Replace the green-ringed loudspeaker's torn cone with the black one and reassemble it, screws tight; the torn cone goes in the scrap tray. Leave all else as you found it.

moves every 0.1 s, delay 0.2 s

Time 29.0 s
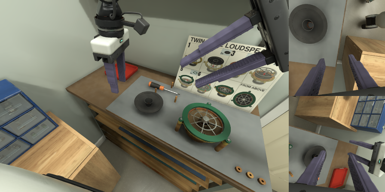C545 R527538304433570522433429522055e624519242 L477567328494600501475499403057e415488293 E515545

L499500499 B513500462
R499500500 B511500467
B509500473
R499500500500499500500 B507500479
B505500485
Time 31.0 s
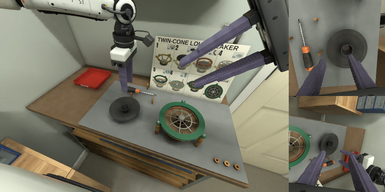C545 R527538304432571521433429522055e624519242 L484584349494600500476498403052e427501307 E515545

L514535544
L512533540
L510524530
L507515519
L503506509
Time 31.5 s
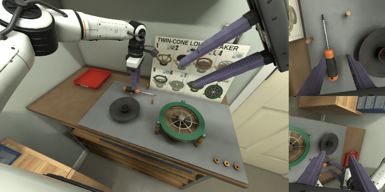C545 R527539304432571521433429522055e624519242 L490602370494600500475499403052e444520315 E515545

L501501503
hold
hold
L500505500
L500511500
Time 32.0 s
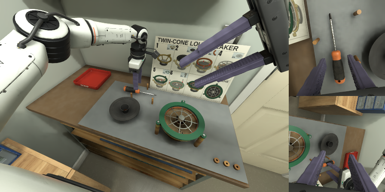C545 R527539304432570521433429522055e624519242 L491603372494600501475500403052e447522315 E515545

L499517499
L500521499
L500522499
L500519501500501500500
L499514500
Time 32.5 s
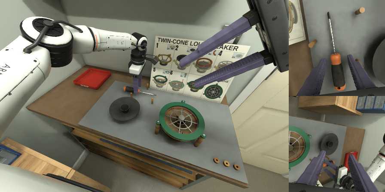C545 R527539304432570521433429522055e624519242 L491613372494600501475500403052e447526316 E515545

L500509500
L500505500
hold
hold
L500500500500500500460
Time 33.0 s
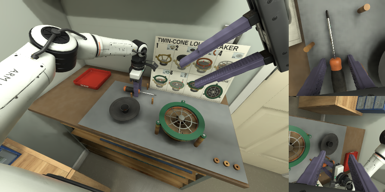C545 R527539304432570521433429522055e624519242 L491617372494600501474500403052e447529317 E515545

hold
hold
hold
hold
hold
hold
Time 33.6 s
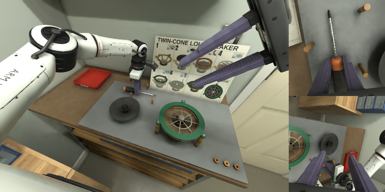C545 R527539304432570521433429522055e624519242 L491617372494600501474500403026e447529317 E515545

hold
R499503500500501500500 L500494500
R497507501 L500487499500501500500
R497508501500501500500 L500477496501506501500
R497507501500502500500 L501469492501514503500
R498504500 L503466486502524505500
L504469480504533506500
R500500500 L504475478506538506500
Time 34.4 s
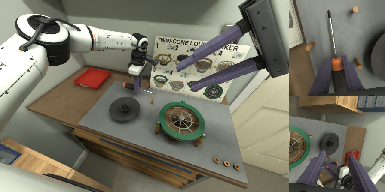C545 R526542305433571523433429523055e624520242 L491606369492600504459500409026e444520315 E515545

L505479478506539506500
L506482478506539505500e484476490
L507483478507538504500
L507483477508538503500
L508483477508539502500
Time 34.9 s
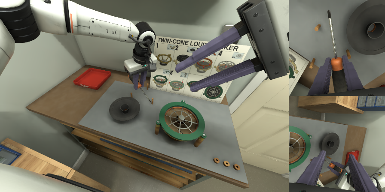C545 R525542305433570523434429523055e624520242 L494594357491597524409502459026e434505310 E515545

L509483477508539500500
L510483477508539499500
L510483475508539498500
L510483474508539497500e462503486
L511482474507539495500e461508485
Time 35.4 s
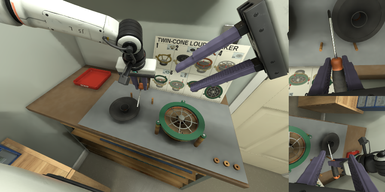C545 R525542305433570523434429523055e624520242 L499584345515591539405501533026e416502304 E515545

L511482473505539494500e461516487
L511482472505539493500e463521488
L510483470505539492500e469523489
L510483469503539492500
L509482469501539492500
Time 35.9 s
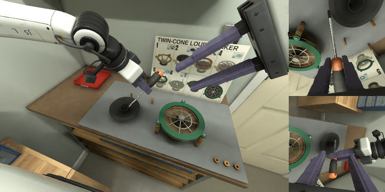C545 R526542305433570523434429523055e624520242 L505574329550583526453501588026e396510296 E515545

L508482469501539491500
L506484471500537491500
L504487477500528493500
L503491485500518496500
L502496492500509498500
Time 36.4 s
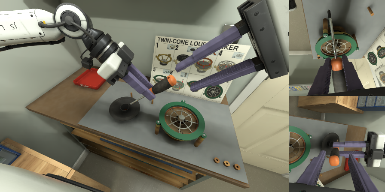C545 R526542305433571523433429523055e624519242 L508564313567572485521501598026e393521298 E515545

hold
hold
hold
R495506502
R488513505
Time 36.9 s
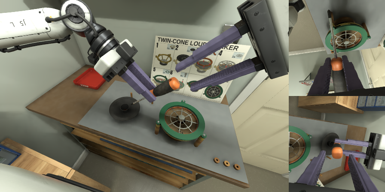C545 R525542305433571523433429523055e624519242 L509563310567570477532500595026e394522299 E515545

R480521507
R475526509500499499500
R476525508
R481521507500500500500
R487514504e494499508
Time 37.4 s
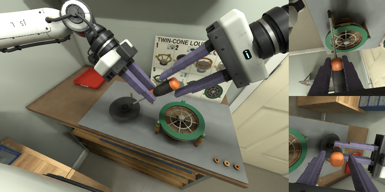C545 R515553308433571522432430523055e620521251 L509563310567571477532500595026e394522299 E515545

R492509502
R496504501
hold
R500500500
R500500500500500500460
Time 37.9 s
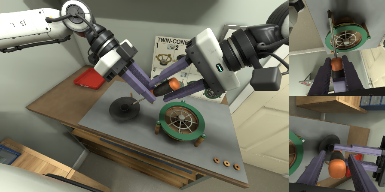C545 R511558310433571522433430523055e618521254 L509563310567571477532500595026e394522299 E515545

R500500500500500500460
R500500500500500500460
hold
R500500500500500500460
R500500500500500500490
R500500500500500500490
R500500500500500500490
